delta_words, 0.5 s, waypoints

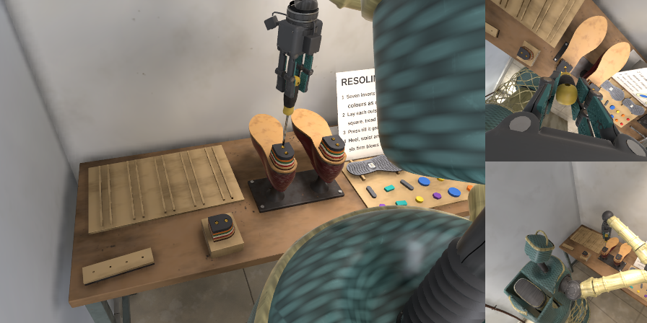R 131 420 735, 0 100 0, 80 0 60, 31. Base. Camera 822, 2 67 74, 100 -3 0

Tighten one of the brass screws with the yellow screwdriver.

R right 1 down 9 near 1 cw 27 close 30 B501500500
